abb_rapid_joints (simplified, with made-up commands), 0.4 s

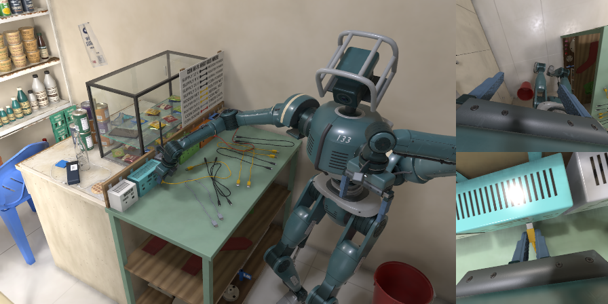R joints 50 61 -57 71 49 -74 76, 516 -562 825, 18 -38 -91, -91 -42 0, 14. L joints -6 124 37 120 -47 95 -135, 307 281 1174, 0 0 -100, 0 -100 0, 110. Torso joints 389. Base. Camera 1037 673 1800, -50 -69 -53, -82 58 2
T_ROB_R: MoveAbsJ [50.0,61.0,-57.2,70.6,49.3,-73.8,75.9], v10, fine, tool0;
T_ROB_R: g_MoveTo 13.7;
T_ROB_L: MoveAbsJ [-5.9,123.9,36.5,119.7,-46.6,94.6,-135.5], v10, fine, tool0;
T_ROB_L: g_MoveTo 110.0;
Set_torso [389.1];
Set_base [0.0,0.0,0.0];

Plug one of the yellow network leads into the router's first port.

T_ROB_R: MoveAbsJ [50.7,60.3,-56.9,67.9,49.3,-72.8,73.9], v30, fine, tool0;
T_ROB_R: g_MoveTo 0.0;
T_ROB_L: MoveAbsJ [-6.0,124.0,36.5,119.7,-46.6,94.5,-135.5], v10, fine, tool0;
